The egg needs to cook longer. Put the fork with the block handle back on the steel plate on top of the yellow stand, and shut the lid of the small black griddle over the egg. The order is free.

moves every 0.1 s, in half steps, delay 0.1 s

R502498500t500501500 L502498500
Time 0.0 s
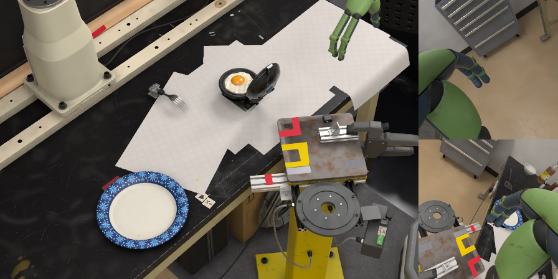C551 R574780548500600500429500430118t515472641i523610644m506610644e679733599 L609792427500600500571500570118t515527641i523390644m506390644e723724439

R491508504500504498500t500506502i500494500m500494500
R472522512501510496500t500509502i500488500m500488500
R448540520503518495500t500508501i500494500m500496500 L502500499
R427554528504526493500t500511502i500497501m500499500
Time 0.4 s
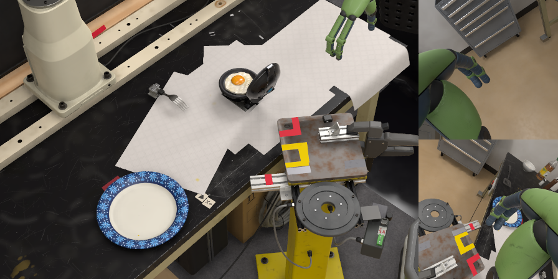C551 R568785550503600501424503435104t515482643i523601644m506603644e675732597 L609792427500600500571500570118t515527641i523390644m506390644e723724439

R414564533506530491500t500501500i500498500m500497500
R409570536507532489500t500505501i500495500m500496500
R409570536507532489500t500512502i499490500m500494500
R409570536507532489500t500499500i500499500m500499500
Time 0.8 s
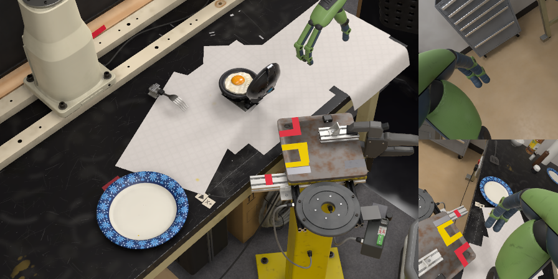C551 R554796556510600503415510449092t515490644i523595644m506599644e661727589 L609792427500600500571500570118t515527641i523390644m506390644e723724439

R409570536506532491500t500494499i500503500
R409570538506532491500t500492498m500501500
R409570538506530491500
R409570538506530491500
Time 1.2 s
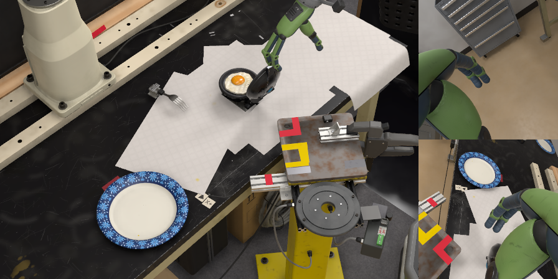C551 R538808563517598504407517467101t515482643i523598644m506598644e643725580 L609792427500600500571500570118t515527641i523390644m506390644e723724439

R409568536504532491500
R411566536504532491500t500502501
R423558531504528493500t500503501
R441546525505520495500t500499498
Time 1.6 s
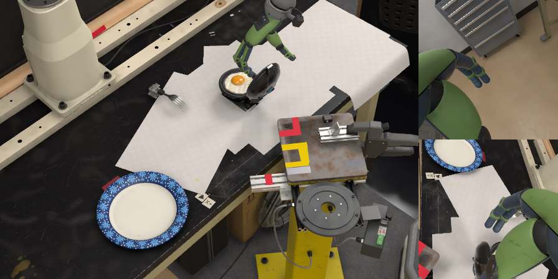C551 R521822569525597502404525487096t515487645i523598644m506598644e622729571 L608792427500600500571500570118t515527641i523390644m506390644e723724439

R464526514505512497500
R484510508
R498502501
R502498500500500502500
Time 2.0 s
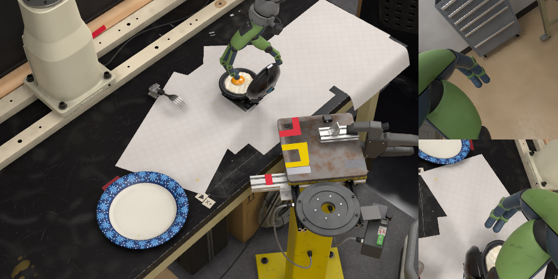C551 R517824571526596503404526491099t515484643i523598644m506598644e616732568 L609792427500600500571500570118t515527641i523390644m506390644e724724439

hold
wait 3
R504496499
R506494499
hold
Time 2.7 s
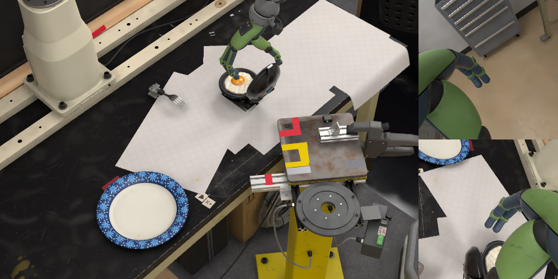C551 R517824571526597502404526491099t515484643i523598644m506598644e617731568 L609792427500600500571500570118t515527641i523390644m506390644e724724439

hold
hold
R502524500
R502554500
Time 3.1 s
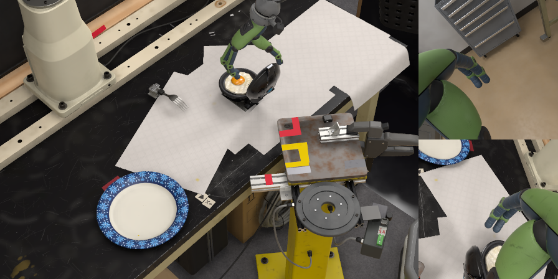C551 R517826571526597502404526491099t515484643i523598644m506598644e617731568 L609792427500600500571500570118t515527641i523390644m506390644e723724439

R500584502
R497588505
R486560517
R473526528
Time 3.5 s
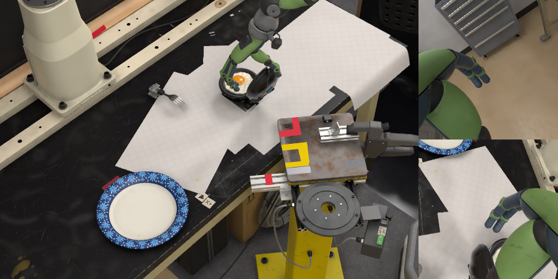C551 R516839572526597502404526491099t515484643i523598644m506598644e610735567 L609792427500600500571500570118t515527641i523390644m506390644e723724439

R457494543
R448484553
R440486562
R437494565
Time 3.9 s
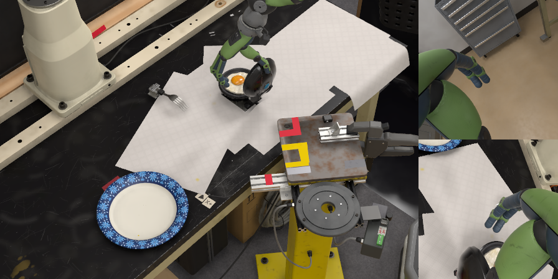C551 R506838582526597502404526491101t516483643i523598644m506598644e603740567 L609792427500600500571500570118t515527641i523390644m506390644e724724439

R437508565
R439520563t498501501
R442534560
R446542555
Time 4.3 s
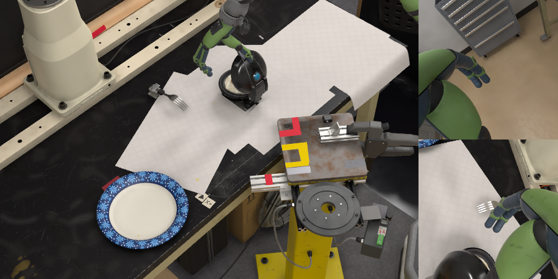C551 R495842593526596502404526491101t515482643i523598644m506598644e592750570 L609792427500600500571500570118t515527641i523390644m506390644e724724439

R453550548t499502500
R461552540t500502500
R472550530
R480544522
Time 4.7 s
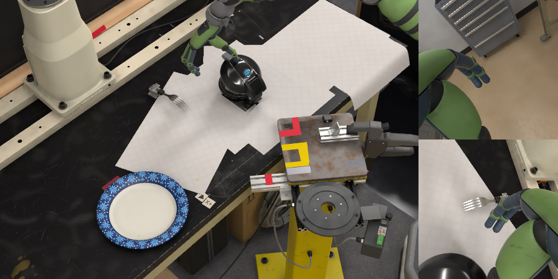C551 R488851600526596502404526491099t514484643i523598644m506598644e583761573 L609792427500600500571500570118t515527641i523390644m506390644e724724439

R488538516t501501500
R491532512
R494528507
R497522505
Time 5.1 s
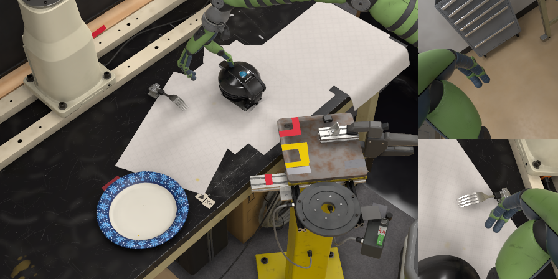C551 R486858602526597502404526491099t515485643i523598644m506598644e580767574 L609792427500600500571500570118t515527641i523390644m506390644e724724439

Rt501499500
hold
hold
R504504499
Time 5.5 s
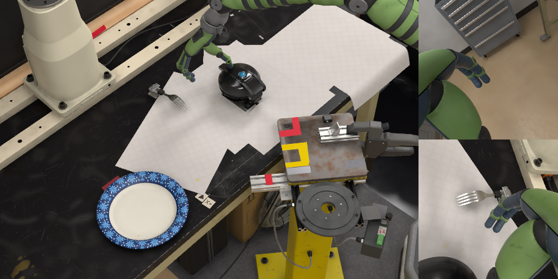C551 R485858602526596502404527491100t515483643i523598644m506598644e579768575 L609792427500600500571500570118t515527641i523390644m506390644e724724439

Rt500501500
R504500499t500503501i500498500m500497500
R499480498503494505500t500504503i500493500m500492500
R492458498506486510500t500512501i500489500m500488500
R481440495510476517500t500509500i500489500m500489500
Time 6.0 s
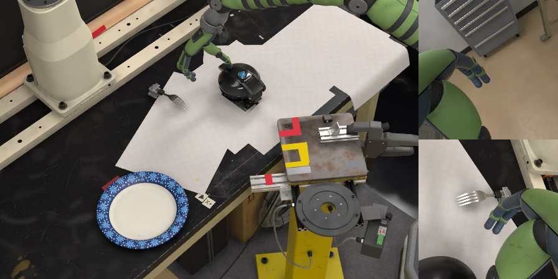C551 R484854602524597506404524486082t515491645i523589644m506588644e580767574 L608792427500600500571500570118t515527641i523390644m506390644e724724439

R470436497513468522500t500510499i500496500m500495500
R458450496515464522500t500503500i500496500m500497500
R447466497515462522500t500506498
R437482495515462522500t500497500
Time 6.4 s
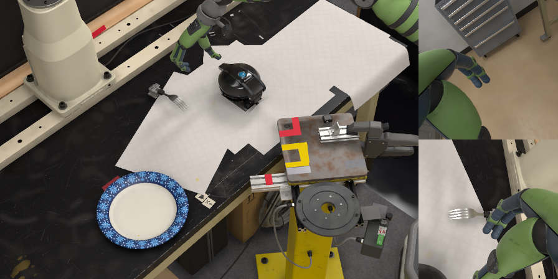C551 R475847602508598518407514467073t515496645i523584644m506584644e582765575 L609792427500600500571500570118t515527641i523390644m506390644e724724439

R431494496515462522500t500506502i500491499m500495499
R429502497517464525500t500499499i500500499m500499500
R429510497517464525500t500498498i500501500
R433516498517462525500t500503501i500497500m500498500
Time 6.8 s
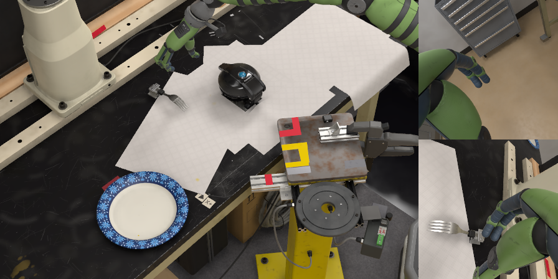C551 R461847602489595528415506448073t515494645i523582644m506582644e578773577 L609792427500600500571500570118t515527641i523390644m506390644e724724439

R436524499515462522500t501515503i499487498m500494498
R444534501515462522500t501523504i499484497m500492498
R449540500515464522500i499490498
R455542499515466522500t499491497i501512502m500506502
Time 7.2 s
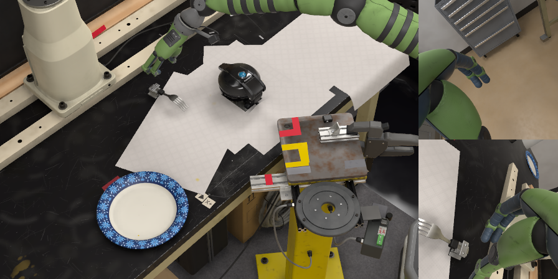C551 R451853602472591532427502432040t516515649i522566641m506575642e573785581 L609792427500600500571500570118t515527641i523390644m506390644e724724439

R461538499512470519500t499483496i501517503m500509502
R475524500507480514500
R491510502
R500498500501498502500
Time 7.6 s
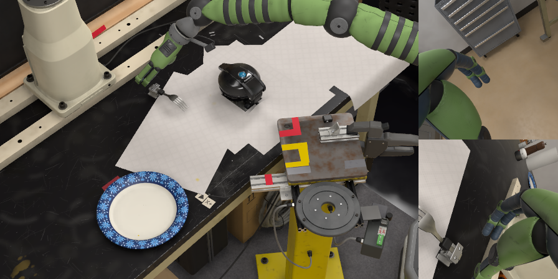C551 R444858602460586532437500422069t515499645i523583644m506583644e571794583 L609792427500600500571500570118t515527641i523390644m506390644e724724439

hold
hold
R504524499500502500500t500502500i500497500m500497500
R504548499t500504501i500495500m500495500
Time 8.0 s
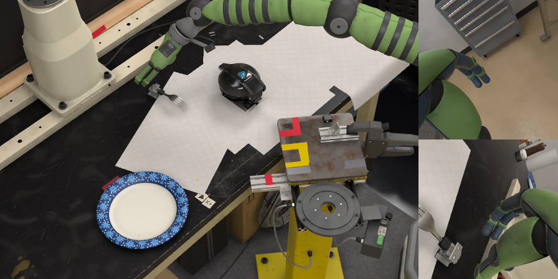C551 R444860602460586533437500423067t515500645i523581644m506582644e571795583 L609792427500600500571500570118t515527641i523390644m506390644e724724439

R504570499500502500500t500504501i500495500m500495500
R504570499t500504501i500496500m500496500
R504558501t500505501i500496499
R504542499t500500499i500499500
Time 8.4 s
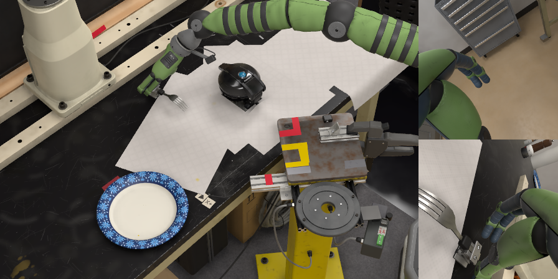C551 R445872602461586533436500423056t515505646i523575644m506577644e570800584 L609792427500600500571500570118t515527641i523390644m506390644e724724439

R502522499t500501500i500498500m500498500
R502506499t500508501i500494499m500496499
Rt500501500i500501500m501500500
Rm500502500
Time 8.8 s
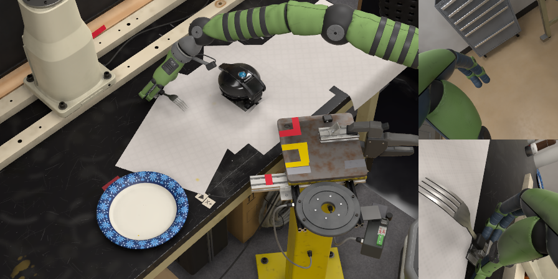C551 R445874602461586533436500423052t515508646i523574644m506575643e570801584 L609792427500600500571500570118t515527641i523390644m506390644e724724439

hold
Rt500503500i500497500m500497500
Rt500505500i500495500m500495500
Rt500505500i500495500m500495500
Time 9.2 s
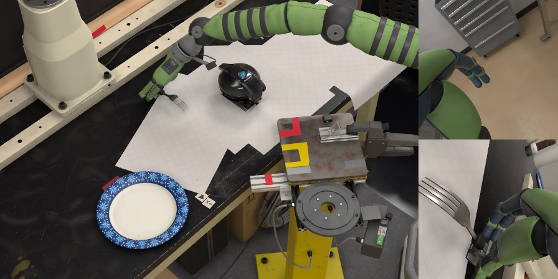C551 R445874602461586533436500423047t515511646i523572644m506572644e570801584 L609792427500600500571500570118t515527641i523390644m506390644e724724439

Rt500505500i500495500m500495500
Rt500505500i500495500m500495500
Rt500505500i500495500m500495500
Rt500499500i500495500m500501500
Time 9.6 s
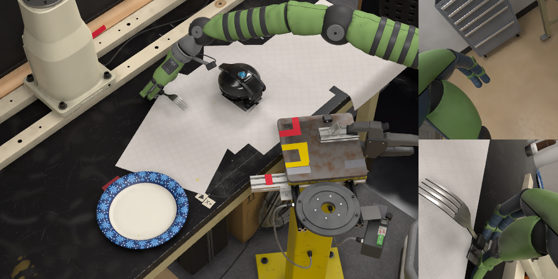C551 R445874602461586533436500423035t515517647i523567644m506568644e570801584 L609792427500600500571500570118t515527641i523390644m506390644e724724439

Rt500501500i500499500m500499500
Rt500509501i500496499m500497499
Rt501518501i499492497m500494498
Rt500516500m500495498
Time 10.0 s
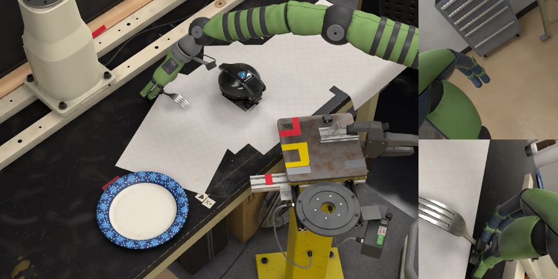C551 R445874602461586533436500423026t515524647i523564643m506566643e570801584 L609792427500600500571500570118t515527641i523390644m506390644e724724439

Rt501512500i499490497m500493498
Ri499489497
Rt501511500m499493498
hold
hold
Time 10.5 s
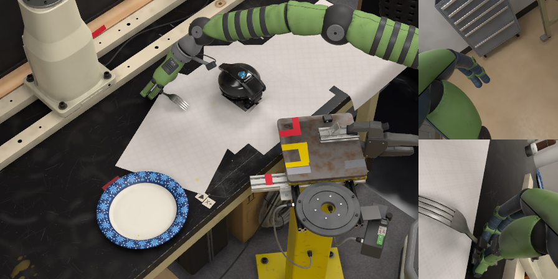C551 R445874602461586533436500423025t515524647i523563644m506564643e570801584 L609792427500600500571500570118t515527641i523390644m506390644e724724439

R504480499
R504460499
R510440494
R516432492
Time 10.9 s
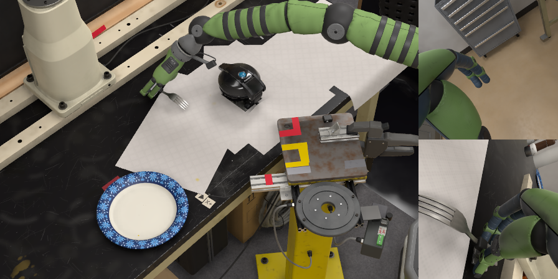C551 R445871602461586533436500423025t515524647i523563644m506564643e571798584 L609792427500600500571500570118t515527641i523390644m506390644e724724439

R519438488
R516450492
R510472494
hold
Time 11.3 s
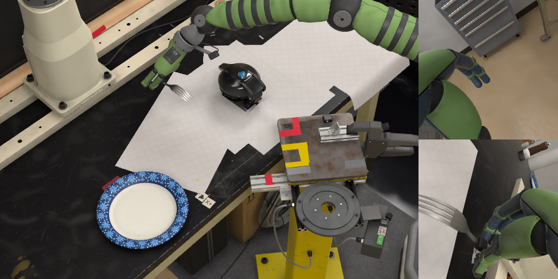C551 R447861600460586533436500423025t515524647i523563644m506564643e573788584 L609792427500600500571500570118t515527641i523390644m506390644e724724439

R504496499
hold
hold
R519478488498510500500
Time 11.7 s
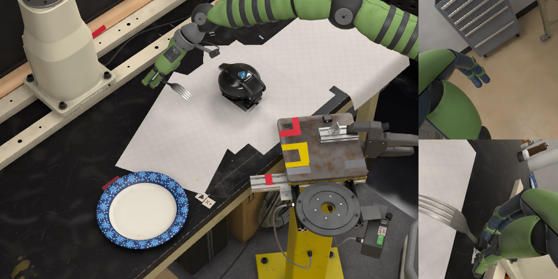C551 R447861600461586533436500423025t515524647i523563644m506564643e573788584 L609792427500600500571500570118t515527641i523390644m506390644e724724439

R539462474498520501500
R562438457496530501500
R578430449494536501500t501515499i499489496m500494498
R590432444494540499500t502517499i499487496m500493498
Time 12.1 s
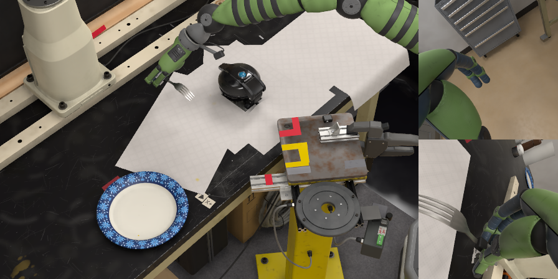C551 R456853594465586537425498434025t515524647i523563644m506564643e581769580 L609792427500600500571500570118t515527641i523390644m506390644e724724439

R597442441494542499500t502519499i498486495
R591458446494538499500m500492497
R582470452494532499500
R572480458496528499500
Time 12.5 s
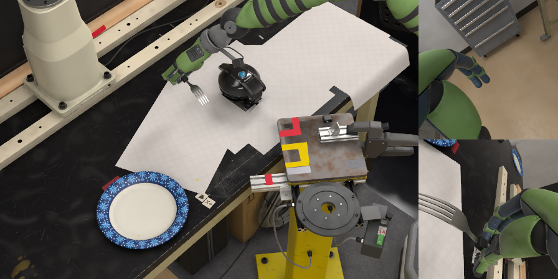C551 R471845585474588540413496451024t515524647i522563644m506564644e591750566 L609792427500600500571500570118t515527641i523390644m506390644e724724439

R568486457496526499500
R568488457496526499500
R570490457496524499500
R570492457498524500500
